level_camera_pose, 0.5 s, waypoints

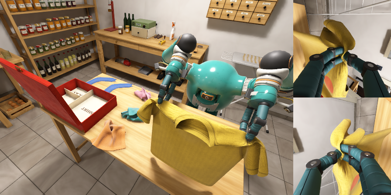R 67 314 374, -38 65 -65, 33 76 56, 0, tips 0 -8 145, 12 3 146, -12 4 147. L 302 312 233, -39 65 -65, -33 -76 -55, 0, tips 0 9 146, 12 -4 147, -12 -4 146. Base. Camera 714, 3 63 78, 100 -5 0
R517578343462565435533576556000t500500500i500500500m500500500 L576578308461565435467424445000t500500500i500500500m500500500 B500500500

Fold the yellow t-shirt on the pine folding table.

R517579344t500526484i500480489m500478488 L576578308461565435467424445001t500471483i500522488m500521488
